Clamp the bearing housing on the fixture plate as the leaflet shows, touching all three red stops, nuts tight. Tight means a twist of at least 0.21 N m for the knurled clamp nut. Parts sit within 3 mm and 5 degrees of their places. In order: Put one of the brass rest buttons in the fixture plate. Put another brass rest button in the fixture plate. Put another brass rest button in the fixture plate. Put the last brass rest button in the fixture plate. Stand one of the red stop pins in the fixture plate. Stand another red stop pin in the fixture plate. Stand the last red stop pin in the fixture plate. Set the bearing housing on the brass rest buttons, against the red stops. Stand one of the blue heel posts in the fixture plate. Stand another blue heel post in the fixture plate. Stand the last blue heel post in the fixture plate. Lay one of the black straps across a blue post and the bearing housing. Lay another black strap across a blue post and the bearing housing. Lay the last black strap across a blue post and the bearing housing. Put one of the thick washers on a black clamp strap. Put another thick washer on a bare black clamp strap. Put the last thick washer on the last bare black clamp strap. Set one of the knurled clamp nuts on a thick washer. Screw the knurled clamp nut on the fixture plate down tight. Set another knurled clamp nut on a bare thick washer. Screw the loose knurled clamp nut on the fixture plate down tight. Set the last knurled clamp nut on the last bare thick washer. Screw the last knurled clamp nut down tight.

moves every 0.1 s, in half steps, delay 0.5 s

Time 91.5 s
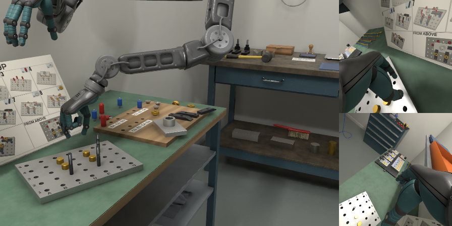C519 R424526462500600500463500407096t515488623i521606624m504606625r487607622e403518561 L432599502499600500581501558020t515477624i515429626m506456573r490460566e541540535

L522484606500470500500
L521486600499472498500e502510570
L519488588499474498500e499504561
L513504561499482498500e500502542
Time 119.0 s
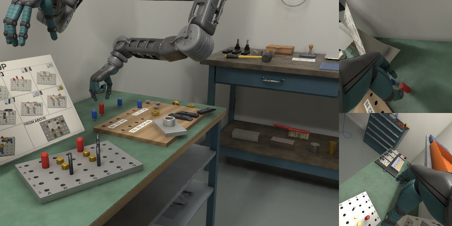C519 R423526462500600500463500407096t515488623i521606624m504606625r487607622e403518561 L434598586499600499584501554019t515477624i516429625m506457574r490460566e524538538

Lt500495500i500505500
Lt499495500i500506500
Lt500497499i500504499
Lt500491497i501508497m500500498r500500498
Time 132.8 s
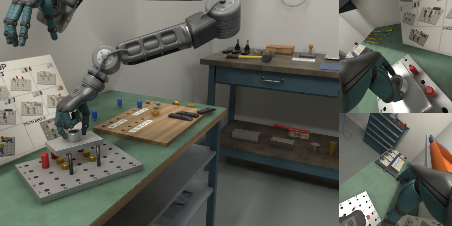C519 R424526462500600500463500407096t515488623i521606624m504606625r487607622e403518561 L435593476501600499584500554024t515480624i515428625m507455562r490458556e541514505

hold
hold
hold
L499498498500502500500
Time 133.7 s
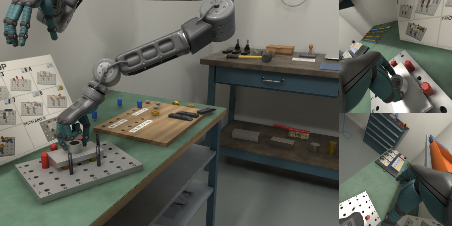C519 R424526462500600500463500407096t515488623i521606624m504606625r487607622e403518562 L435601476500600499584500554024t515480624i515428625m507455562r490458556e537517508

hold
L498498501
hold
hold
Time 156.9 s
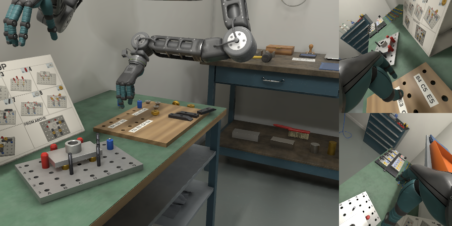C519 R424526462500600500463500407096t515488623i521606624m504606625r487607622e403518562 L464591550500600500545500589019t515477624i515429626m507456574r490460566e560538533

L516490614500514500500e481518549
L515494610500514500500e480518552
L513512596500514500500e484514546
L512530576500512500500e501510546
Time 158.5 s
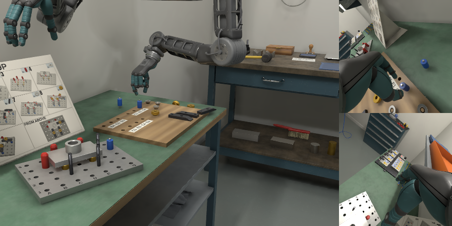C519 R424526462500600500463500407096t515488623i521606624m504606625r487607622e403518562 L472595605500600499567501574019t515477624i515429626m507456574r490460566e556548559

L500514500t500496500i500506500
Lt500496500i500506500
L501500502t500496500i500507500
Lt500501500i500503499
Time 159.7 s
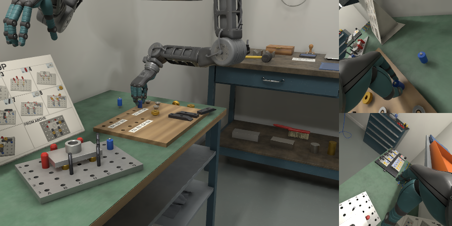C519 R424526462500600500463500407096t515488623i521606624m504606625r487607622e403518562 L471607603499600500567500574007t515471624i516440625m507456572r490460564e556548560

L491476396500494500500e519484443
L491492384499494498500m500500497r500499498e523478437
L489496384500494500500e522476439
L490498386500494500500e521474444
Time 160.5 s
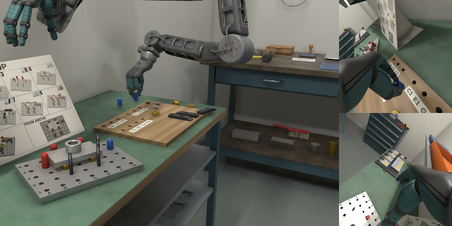C519 R424526462500600500463500407096t515488623i521606624m504606625r487607622e403518562 L468592576500600501563500578006t515470624i516440625m507456565r490459558e561543543

L489496384500492500500e512472457
L491496384500492500500e511470459
L491496384500494500500e508470462
L491496384500494500500e505472465
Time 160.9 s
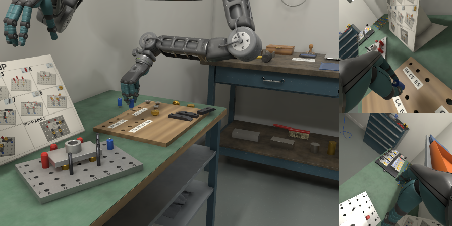C519 R424526462500600500463500407096t515488623i521606624m504606625r487607622e403518562 L466592552500600500560500580007t515470624i516440625m507455563r490458557e565537532

L492496386500494500500e501474466
L492496386500494500500e497474468
L491494384501494502500e494476471
L489494384499494502500e490478472
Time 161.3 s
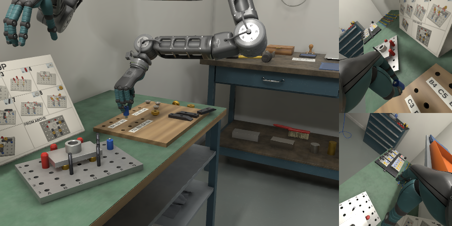C519 R424526462500600500463500407096t515488623i521606624m504606625r487607622e403518562 L464591531500600500556500583007t515470624i516440625m507455563r490457556e566532526

L490496386498494501500e484478473
L490496386500494500500e478480473
L490494386500494500500e474480476
L492496386500494500500e471482477
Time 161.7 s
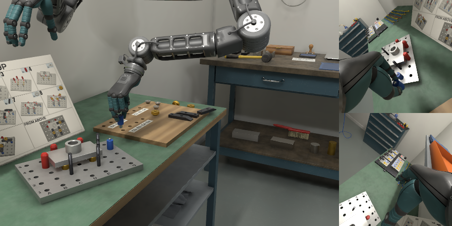C519 R424526462500600500463500407096t515488623i521606624m504606625r487607622e403518562 L462591507500600501553499585007t515470624i516440625m507455563r490457556e566526519

L493502390498494501500e465482479
L495528412498494501500
L497554438
L498560471500498500500
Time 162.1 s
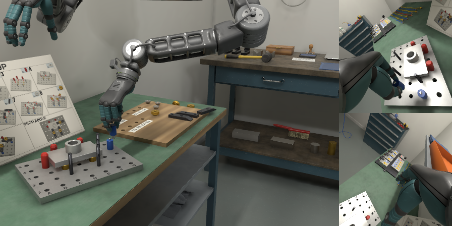C519 R424526462500600500463500407096t515488623i521606624m504606625r487607622e403518562 L460591480500600501549499587007t515470624i516440625m507455563r490457556e561521512

L500548492
L501526502
L501510502
hold
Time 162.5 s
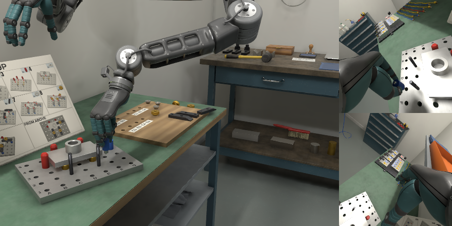C519 R424526462500600500463500407096t515488623i521606624m504606625r487607622e403518562 L459594462500600500546500589007t515470624i516440625m507455563r490457556e556519509

hold
hold
L502502499501500502500
L502506499
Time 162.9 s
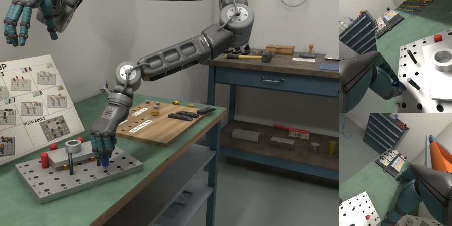C519 R424526462500600500463500407096t515488623i521606624m504606625r487607622e403518562 L458602460500600501545499589007t515470624i516440625m507455563r490457556e551521511

L502510499
L500510500
L500510500
L500508500
L500510500
L500510500
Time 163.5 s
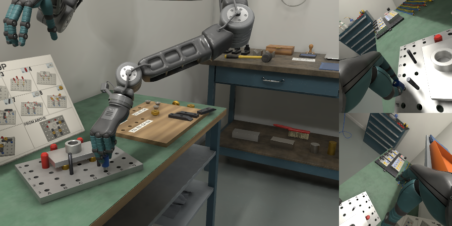C519 R424526462500600500463500407096t515488623i521606624m504606625r487607622e403518562 L458603460499600501545500589007t515470624i516440625m507455563r490457556e551522511

L502510499
L502508499
hold
L500504500
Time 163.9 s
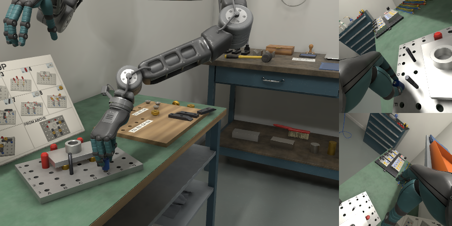C519 R424526462500600500463500407096t515488623i521606624m504606625r487607622e403518562 L458605460499600501545500589007t515470624i516440625m507455563r490457556e550523512

hold
hold
L502502499t501493498i501507498
L502500499t500499500i500500501
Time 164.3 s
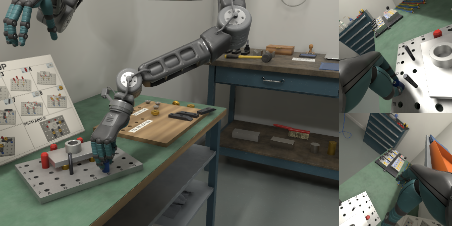C519 R424526462500600500463500407096t515488623i521606624m504606625r487607622e403518562 L458607460499600501545500589007t515470624i516441625m507455563r490457556e549523512

Lt500502500i500498500
L500500500t500504500i500496500
L500498500t500506500i499492499m500500502r500501502
L500494500i499492499m500503504r500501505
L500482500t500501501m500501505r500501505
L499466502i500498500m499501508r500501506
L498442509500502500500t500499500r500501505e529480483
L498424523500506500500t500501500i500499501m500500502r500501504e536476481
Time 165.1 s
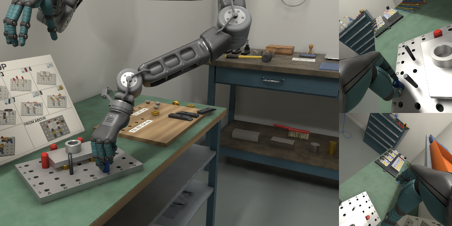C519 R424526462500600500463500407096t515488623i521606624m504606625r487607622e403518562 L458607460499600501545500589012t515473624i516437626m507455563r490457556e549523512

L497436555500508500500i500499500m500500502e540486493
L494460587500510500500m500500502e535500505
L492484609502510499500t500501500r500500501e527510513
L492490610500510500500m500499502e520514517
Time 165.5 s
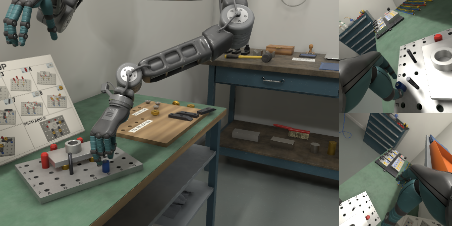C519 R424526462500600500463500407096t515488623i521606624m504606625r487607622e403518562 L458602460499600500545500589017t515476625i515430625m506457570r490459562e551522512

L492494610500510500500e514516519
L492494610500510500500e507518519
L493496612502510499500e504520520
L492494610502510499500e500522521
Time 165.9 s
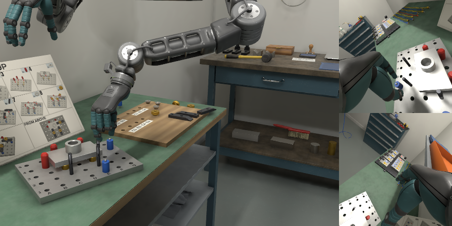C519 R424526462500600500463500407096t515488623i521606624m504606625r487607622e403518561 L458590474499600500551501586018t515476625i515429625m506457573r490460565e559519510

L490494611499512498500e493522521
L490494611499512498500e490522522
L492494610500510500500e486524525
L492494610502510499500e485526527
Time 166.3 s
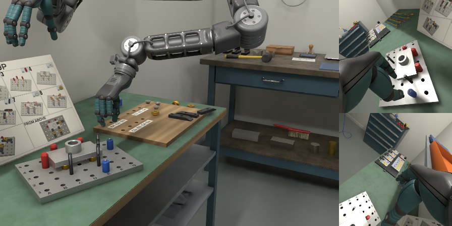C519 R424526462500600500463500407096t515488623i521606624m504606625r487607622e403518562 L456588500499600500557501582019t515477625i515429625m506456574r490460566e562524515

L492494610500510500500e479526529
L492494610500510500500e475526530
L492496610500510500500e472528533
L492494610500510500500e469528536
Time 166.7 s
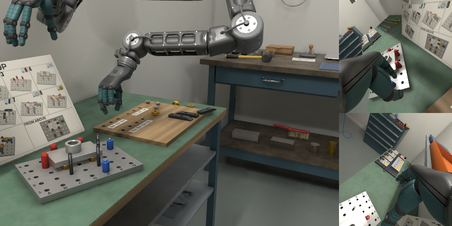C519 R423526462500600500463500407096t515488623i521606624m504606625r487607622e403518561 L455587520499600500563501578019t515477625i515429625m506456574r490460566e561527518

L492494610499512498500e466528539
L492492610501512498500e464526542
L492494610502510499500e463526544
L493494612500510500500e462524548
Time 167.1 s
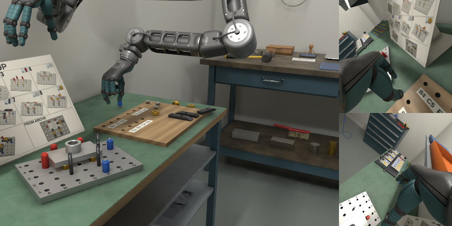C519 R424526462500600500463500407096t515488623i521606624m504606625r487607622e403518562 L454585543499600500568501573019t515477625i515429625m506456574r490460566e557533524

L494494610500510500500e459524552
L492494610500510500500e458522556
L494494610500510500500e458518558
L495494612500512500500e460514562
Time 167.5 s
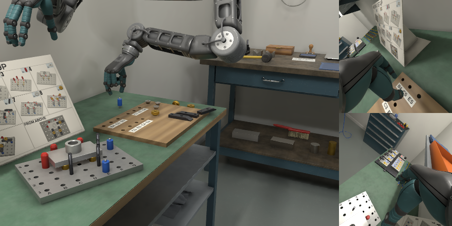C519 R424526462500600500463500407096t515488623i521606624m504606625r487607622e403518561 L453584566500600500574500568019t515477625i515429625m506456574r490460566e550539532

L494502610500512500500e462512563
L494514602501510498500e478514575
L496542574502508499500e502512566
L500568542500508500500
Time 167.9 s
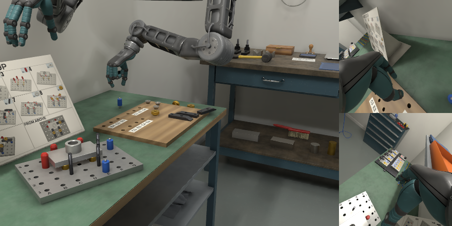C519 R424526462500600500463500407096t515488623i521606624m504606625r487607622e403518561 L451582589499600500578501563019t515477625i515429625m506456574r490460566e542544543

L502568514
L501548502
L500524500
hold
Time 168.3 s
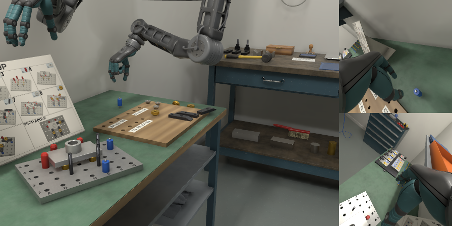C519 R423526462500600500463500407096t515488623i521606624m504606625r487607622e403518561 L450585612500600500583500556019t515477625i515429625m506456574r490460566e535547560

L499502498
hold
L499502498
L496512495
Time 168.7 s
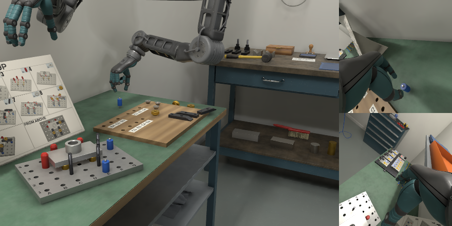C519 R424526462500600500463500407096t515488623i521606624m504606625r487607622e403518562 L450596614500600499584500554019t515477625i515429625m506456574r490460566e537547562

L493526492
L493540492501500502500
L494546495t500494500i500504500
L498542499e496500499
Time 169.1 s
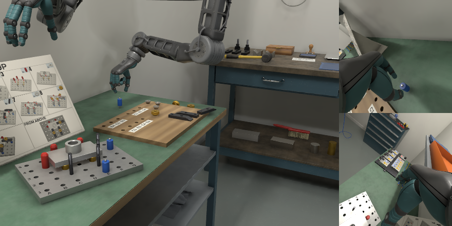C519 R424526462500600500463500407096t515488623i521606624m504606625r487607622e403518562 L450596614500600500584500554019t515477625i515429625m506456574r490460566e537547562

L500528500i500505500
L499514498t500495500i500505500
Lt500496500i500505500
Lt500496500i500505500
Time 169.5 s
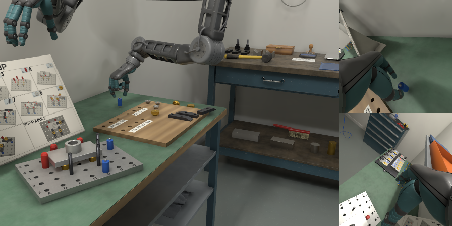C519 R423526462500600500463500407096t515488623i521606624m504606625r487607622e403518562 L449602613499600500584501554019t515477625i515429625m506456574r490460566e537547562

Lt500495500i500505500
Lt500498499i500502499
Lt501493498i501506498m500500499r500500499
L500498500t501488496i502511496m500500497r500500497
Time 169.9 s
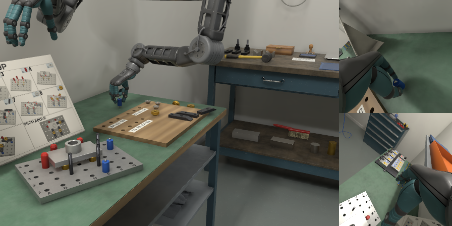C519 R424526462500600500463500407096t515488623i521606624m504606625r487607622e403518562 L448608612499600500584501554010t515470625i515435625m506456574r490460566e536548562

L500482500t501485495i502514496
L499460496m500500497r500500497
L497436484500498500500m500500497r500500497
L496420466500494500500t502487496m500500497e503496474
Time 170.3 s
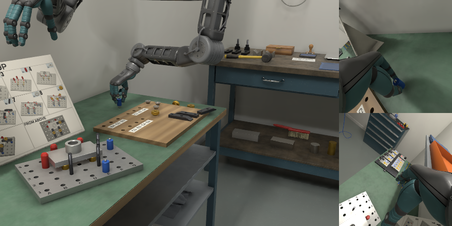C519 R424526462500600500463500407096t515488623i521606624m504606625r487607622e403518562 L448607612499600500584501554007t515468625i515437625m506456574r490460566e536548562

L497422440500492500500m500500497r500500497e505494461
L497436418500492500500e511492451
L497454405500490500500m500500497r500499497e518490447
L497470397499490498500e522488446
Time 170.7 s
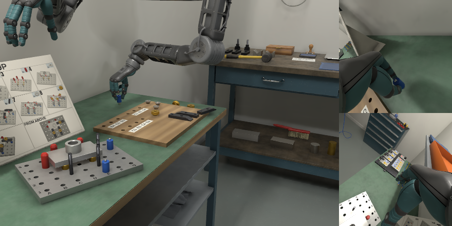C519 R424526462500600500463500407096t515488623i521606624m504606625r487607622e403518561 L448602612499600500584501554005t515467624i515438625m506456571r490459563e537548562

L496484391499490498500e524486445
L495492389500490500500m500500497r500499498e526484447
L495494389500490500500e527482449
L497496390498490501500e525480451
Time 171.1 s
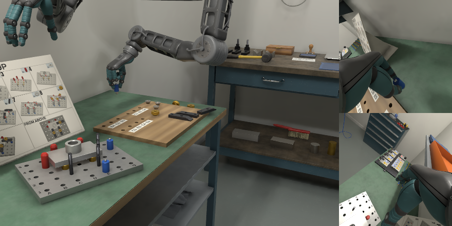C519 R424526462500600500463500407096t515488623i521606624m504606625r487607622e403518562 L448587598499600500581501559005t515467624i515438625m507456568r490459559e538546554

L497496390498490501500e524478453
L497496390500490500500e523478456
L497496388500490500500e521478458
L497498388500490500500e520478461
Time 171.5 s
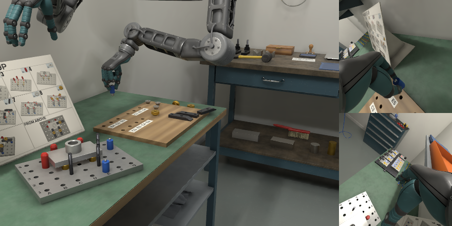C519 R424526462500600500463500407096t515488623i521606624m504606625r487607622e403518562 L447584573500600501576500565005t515467624i515438625m507455564r490458556e545543540

L497496390500490500500e517476464
L497496390500490500500e513476465
L497496390500492500500e511476466
L497496390498492501500e508478469
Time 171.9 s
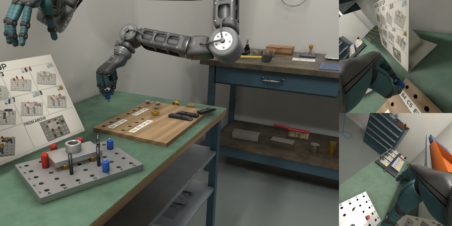C519 R424526462500600500463500407096t515488623i521606624m504606625r487607622e403518562 L446584553500600500572500570005t515467624i515438625m507456563r490458556e548539533

L497496390498490501500e504478472
L497496390500490500500e500478473
L497496388501490502500e497476474
L497496388501490502500e493478475
